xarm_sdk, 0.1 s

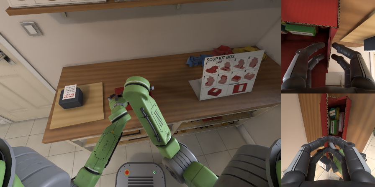R 474 50 230, 57 15 -81, -79 -20 -59, 0, tips 18 -6 146, 18 6 147, -18 5 147, -18 -6 148. L 511 141 124, 79 21 -57, -29 95 -5, 18, tips 19 18 146, 18 -17 146, -18 -17 147, -18 17 146. Base. Head 0 55. Camera 103 0 746, 57 0 -82, 0 -100 0
right.set_servo_cartesian([474.2, 50.0, 230.0, -144.1, 0.2, -75.8])
right.set_gripper_position(0)
right.move_thumb(18.3, -5.5, 146.4)
right.move_index(18.4, 6.0, 146.5)
right.move_middle(-18.4, 5.2, 146.8)
right.move_ring(-18.4, -5.8, 147.9)
left.set_servo_cartesian([510.6, 140.6, 123.6, -174.6, 55.1, -158.5])
left.set_gripper_position(124)
left.move_thumb(18.5, 17.8, 146.2)
left.move_index(18.4, -16.6, 146.2)
left.move_middle(-18.4, -16.9, 146.5)
left.move_ring(-18.4, 17.2, 146.0)
base.move(0.0, 0.0, 0.0)
head.move(0.0, 55.0)

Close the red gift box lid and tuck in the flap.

right.set_servo_cartesian([475.3, 50.2, 228.6, -144.1, 0.1, -75.9])
right.move_thumb(18.3, -0.3, 143.6)
right.move_index(18.4, -2.6, 142.7)
right.move_middle(-18.4, -5.0, 142.2)
right.move_ring(-18.4, 5.9, 142.7)
left.set_servo_cartesian([498.4, 136.9, 131.1, -174.7, 55.0, -158.6])
left.set_gripper_position(127)
left.move_thumb(18.5, 17.9, 146.3)
left.move_index(18.4, -15.8, 146.1)
left.move_middle(-18.4, -16.2, 146.4)
left.move_ring(-18.4, 17.4, 146.0)
